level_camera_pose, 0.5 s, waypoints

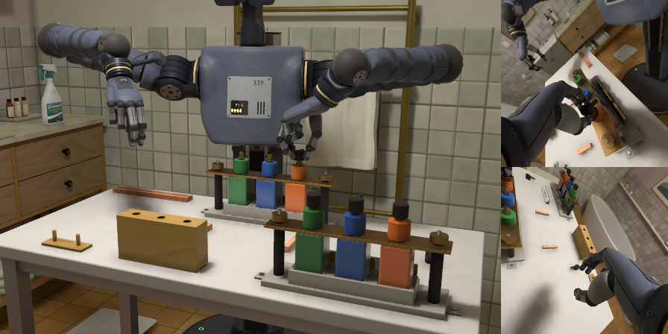R -259 234 1230, 0 100 -1, 39 0 -92, 39, tips 15 20 124, 24 73 125, 6 74 126, -10 41 66, -22 39 60. L 110 262 1201, -2 100 1, 89 2 -45, 14, tips 16 -34 123, 24 -64 125, 5 -61 124, -11 -43 56, -22 -42 51. Base. Camera 1277, 0 24 97, 100 0 0
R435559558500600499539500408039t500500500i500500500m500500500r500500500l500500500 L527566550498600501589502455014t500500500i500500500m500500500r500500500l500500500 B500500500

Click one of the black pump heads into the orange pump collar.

R435559557500600500539500408039t499499500l500500499 L528569550493600504589508455000t505468484i497517494m500514493
